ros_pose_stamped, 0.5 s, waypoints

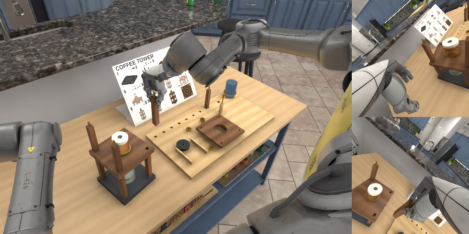R 603 -47 344, 0 0 -100, 99 -14 0, 4, tips 16 36 134, 17 64 135, 7 49 68, -11 47 60. L 726 287 262, 0 0 -100, -77 63 0, 60, tips 12 -13 134, 26 -89 135, 7 -89 135, -11 -44 71. Base. Camera 186 463 836, 42 -64 -65, -83 -56 2
right_pose: {position: {x: 0.6032, y: -0.0474, z: 0.3445}, orientation: {x: -0.753, y: -0.658, z: 0.001, w: 0.000}}
right_gripper: {position: 0.0043}
right_thumb: {thumb_x: 0.0162, thumb_y: 0.0361, thumb_z: 0.1340}
right_index: {index_x: 0.0169, index_y: 0.0642, index_z: 0.1352}
right_middle: {middle_x: 0.0072, middle_y: 0.0489, middle_z: 0.0677}
right_ring: {ring_x: -0.0106, ring_y: 0.0470, ring_z: 0.0602}
left_pose: {position: {x: 0.7260, y: 0.2872, z: 0.2620}, orientation: {x: 0.427, y: -0.904, z: -0.002, w: 0.000}}
left_gripper: {position: 0.0597}
left_thumb: {thumb_x: 0.0124, thumb_y: -0.0129, thumb_z: 0.1336}
left_index: {index_x: 0.0257, index_y: -0.0887, index_z: 0.1351}
left_middle: {middle_x: 0.0066, middle_y: -0.0888, middle_z: 0.1351}
left_ring: {ring_x: -0.0107, ring_y: -0.0438, ring_z: 0.0714}
base: {forward: 0.0000, left: 0.0000, turn_left: 0.000}

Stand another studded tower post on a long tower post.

right_pose: {position: {x: 0.5947, y: 0.0190, z: 0.3097}, orientation: {x: -0.744, y: -0.668, z: 0.000, w: -0.001}}
right_gripper: {position: 0.0000}
right_thumb: {thumb_x: 0.0179, thumb_y: 0.0563, thumb_z: 0.1264}
right_index: {index_x: 0.0202, index_y: 0.0454, index_z: 0.1279}
right_middle: {middle_x: 0.0071, middle_y: 0.0483, middle_z: 0.0680}
right_ring: {ring_x: -0.0106, ring_y: 0.0463, ring_z: 0.0603}
left_pose: {position: {x: 0.7260, y: 0.2880, z: 0.2619}, orientation: {x: 0.428, y: -0.904, z: -0.002, w: 0.001}}
left_gripper: {position: 0.0601}
left_thumb: {thumb_x: 0.0126, thumb_y: -0.0121, thumb_z: 0.1336}
left_index: {index_x: 0.0252, index_y: -0.0893, index_z: 0.1349}
left_middle: {middle_x: 0.0066, middle_y: -0.0886, middle_z: 0.1348}
left_ring: {ring_x: -0.0107, ring_y: -0.0438, ring_z: 0.0715}
